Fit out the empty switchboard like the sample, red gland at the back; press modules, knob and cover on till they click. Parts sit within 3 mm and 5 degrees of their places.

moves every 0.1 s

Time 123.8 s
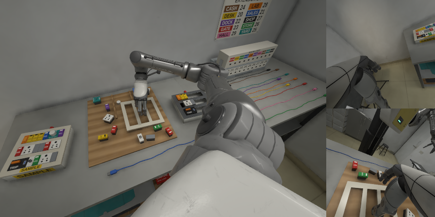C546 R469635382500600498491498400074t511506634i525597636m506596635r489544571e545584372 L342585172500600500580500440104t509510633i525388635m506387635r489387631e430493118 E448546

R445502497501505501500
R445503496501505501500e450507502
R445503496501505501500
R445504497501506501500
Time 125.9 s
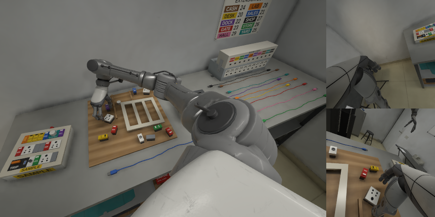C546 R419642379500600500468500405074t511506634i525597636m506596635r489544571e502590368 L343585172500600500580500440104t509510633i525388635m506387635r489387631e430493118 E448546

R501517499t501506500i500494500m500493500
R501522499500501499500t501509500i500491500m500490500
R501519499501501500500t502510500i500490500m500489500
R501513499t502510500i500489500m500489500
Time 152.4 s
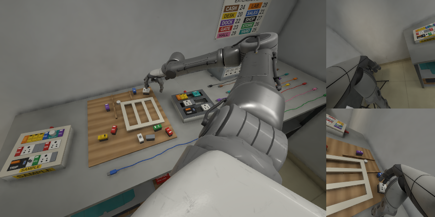C546 R479634422492600503410491543075t511506634i526597636m507597635r489544571e576553365 L342584172500600500580500440104t509510633i525388635m506387635r489387631e429493118 E448546

R443497499501513500500
R443498500501513499500
R443498500501513499500
R442499499500513499500
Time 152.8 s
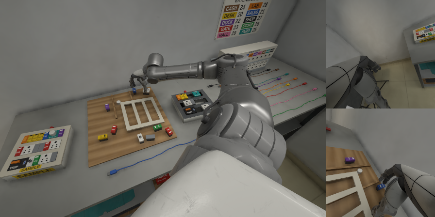C546 R459634422494600504418493556075t511506634i526597636m507597635r489544571e563571370 L342584172500600500580500440104t509510633i525388635m506387635r489387631e429493118 E447546

R442499499500514499500
R443499499500514499500
R443499499501514499500
R443500499500515499500
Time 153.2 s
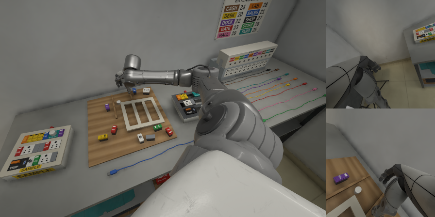C546 R434635422496600503432495573075t511506634i526597636m507597635r489544571e540585372 L342584172500600500580500440104t509510633i525388635m506387635r489387631e430493118 E448546

R444501499500516499500
R445502500500518498500
R450503500500519498500
R457502499499519499500i500499500
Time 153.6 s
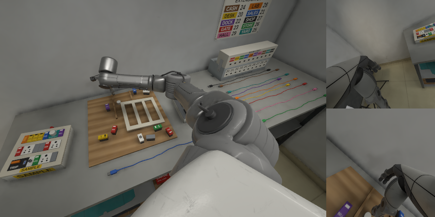C546 R412636422499600501452498588075t511506634i526597636m507597635r489544571e513591370 L343585172500600500580500440104t509510633i525388635m506387635r489387631e430493118 E448546

R470503499499518499500
R481502499500515499500
R491502500500511499500
R497501500500508500500
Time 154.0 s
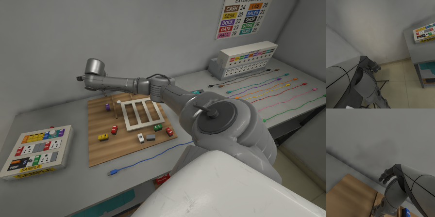C546 R405638422500600500470500595074t511506634i526596636m507597635r489544571e497592365 L343585172500600500580500440104t509510633i525388635m506387635r489387631e431492118 E448546

hold
hold
hold
B498497500
B493488501
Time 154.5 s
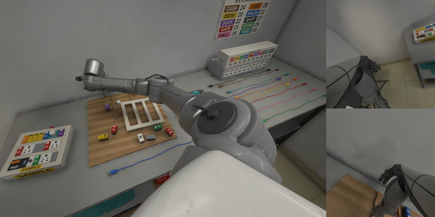C546 R405638422500600500472500596074t511506634i526596636m507597635r489544571e496592365 L343585172500600500580500440104t509510633i525388635m506387635r489387631e431493118 E448546

B486475501
B479463501
B474453501
B470447502
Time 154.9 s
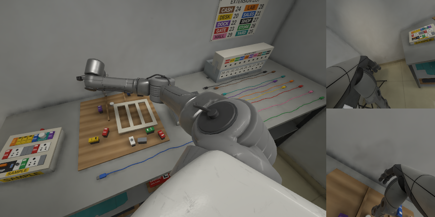C546 R406638423500600500472500596074t511506634i526596636m507597635r489544571e498592366 L344585172500600500580500440104t509510633i525388635m506387635r489387631e432492119 E448546

B469445503
B470447502
B474452502
B479461501
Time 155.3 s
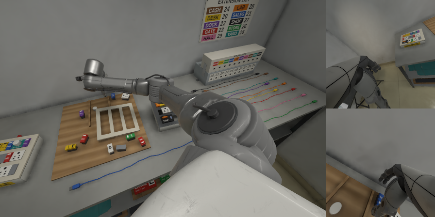C546 R404638422500600500472500596074t511506634i526596636m507597635r489544571e497592366 L342584172500600500580500440104t509510633i525388635m506387635r489387631e432493119 E447546

B484472501
B492486501
hold
hold
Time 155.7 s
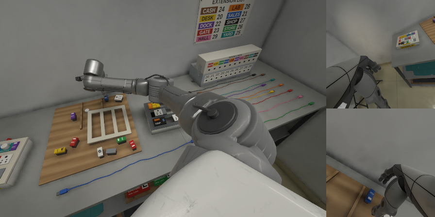C546 R404638422500600500472500596074t511506634i526596636m507597635r489544571e494592364 L342584172500600500580500440104t509510633i525388635m506387635r489387631e428493117 E447546

hold
hold
hold
hold
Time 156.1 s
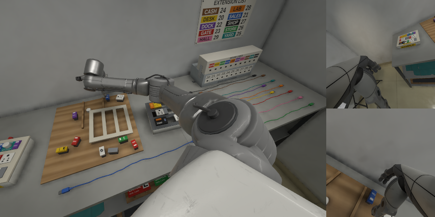C546 R405638422500600500472500596074t511506634i526596636m507597635r489544571e496592365 L343585172500600500580500440104t509510633i525388635m506387635r489387631e431492118 E448546

hold
hold
hold
hold
